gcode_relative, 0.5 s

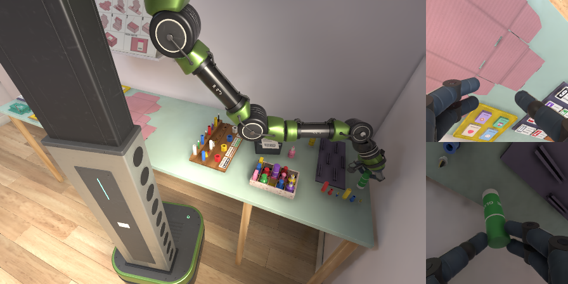R 121 -923 116, 30 -38 -88, 84 54 5, 17, tips 0 -17 144, 12 16 146, -12 17 146. L 378 428 194, 17 23 -96, -28 94 17, 39, tips 0 29 145, 12 -27 146, -12 -27 146. Base. Camera -541 -443 792, 73 15 -67, 19 -98 -1

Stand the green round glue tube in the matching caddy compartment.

T1 G91 G1 X-4.2 Y47.6 Z31.6 A0.1 B-0.4 C2.6 S2.3
T1 M100 (thumb) 0.0 -1.3 0.2
T1 M100 (index) 0.0 1.0 -0.1
T1 M100 (middle) 0.0 1.0 -0.8
T2 G91 G1 X0.0 Y0.0 Z0.0 A0.0 B0.0 C0.0 S39.2
